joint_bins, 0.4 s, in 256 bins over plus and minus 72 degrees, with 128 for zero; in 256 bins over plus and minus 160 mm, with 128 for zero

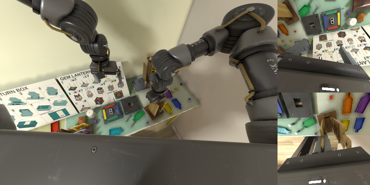R joints 100 8 -111 125 -69 -2 168, 379 -80 200, 0 0 -100, 59 -81 1, 6. L joints 133 17 -138 124 -42 18 -172, 439 181 310, 0 0 -100, 0 100 0, 110. Torso joints 829. Base. Camera 118 4 711, 53 3 -85, 5 -100 0

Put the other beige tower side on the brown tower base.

127 128 128 127 128 127 128 0 128 128 128 128 128 128 128 255 128 128 128 128
